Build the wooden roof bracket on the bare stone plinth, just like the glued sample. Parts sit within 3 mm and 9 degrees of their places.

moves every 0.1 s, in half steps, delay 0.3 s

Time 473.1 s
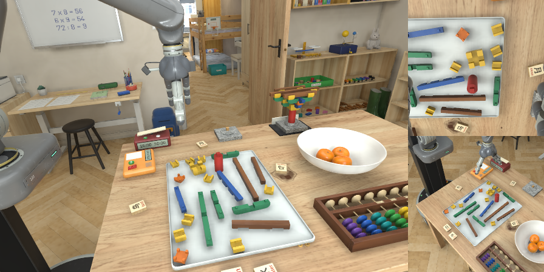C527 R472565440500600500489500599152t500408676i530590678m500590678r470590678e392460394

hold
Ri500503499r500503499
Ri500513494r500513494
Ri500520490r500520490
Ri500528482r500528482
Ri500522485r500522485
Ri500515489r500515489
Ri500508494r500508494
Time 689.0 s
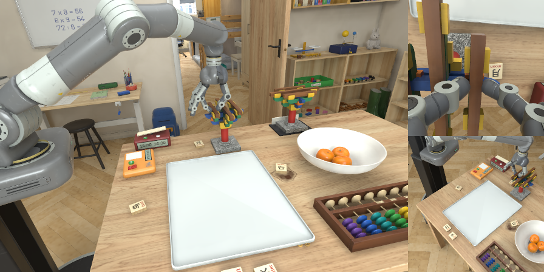C527 R501583486495600499402495480014t500480675i530594677m500517678r470595676e448497407

R500496500i500516492m500502500r500515492
R500482500i500517491m500503500r500520489e499498498
R499462498i500517490r500517490e495490498
R492440493t500499501i500513490r500515490e484474495
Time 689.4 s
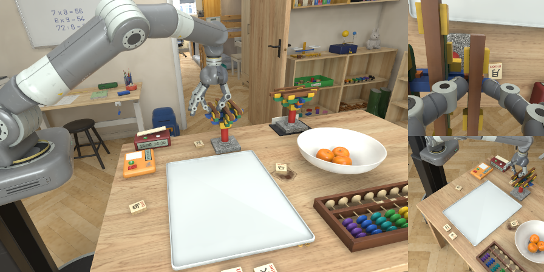C527 R501583485494600499402494481017t500478675i530594676m500518678r470595676e448497407

R480424488i500512490r500512491e476460488
R464420476i500511491e470448473
R453426466t500496500m500504500r500504496
R446436459t500489500m500511500r500502498
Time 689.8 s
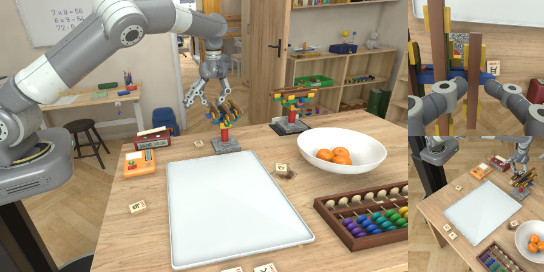C527 R501575485495600499402494481020t500478675i530614666m500521678r470615665e446494406

R442446459t500490500
R446470463r500504496
R455496467
R474516480
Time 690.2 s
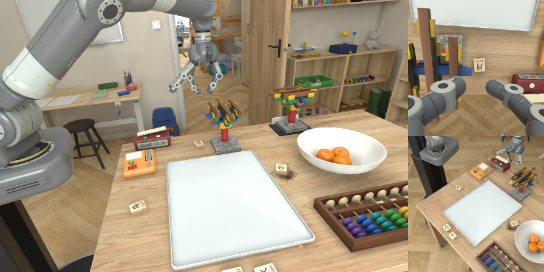C527 R491558478495600499402495481027t500474676i530624657m500524678r470622660e438481398

R489522492r500503497
R496514500
R499504498
R499500498
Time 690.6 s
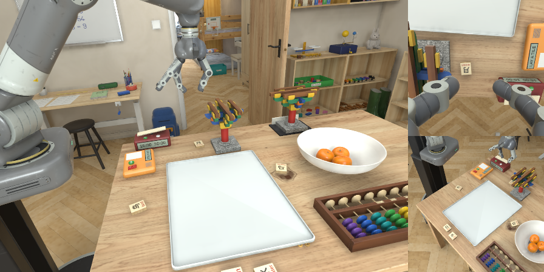C527 R481556471495600499402495481042t500467676i530625657m500532678r470622660e431474390

Rr500503497
hold
hold
Rr500503497
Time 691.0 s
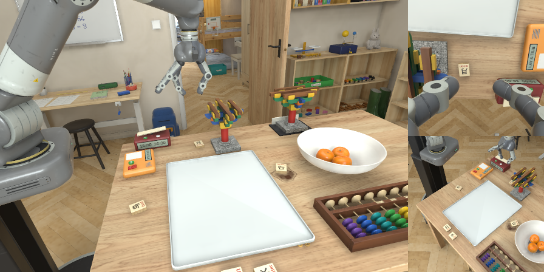C527 R481558471494600499402494481042t500467676i530625657m500532678r470621660e431474390

hold
hold
Rr500503497
hold
Rr500503497
Rr500507494
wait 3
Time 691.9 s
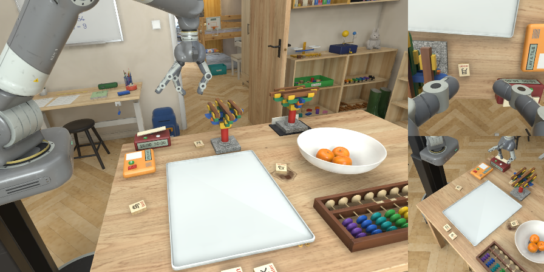C527 R481558471494600499402494481042t500467676i530625657m500532678r470617663e431474390

hold
hold
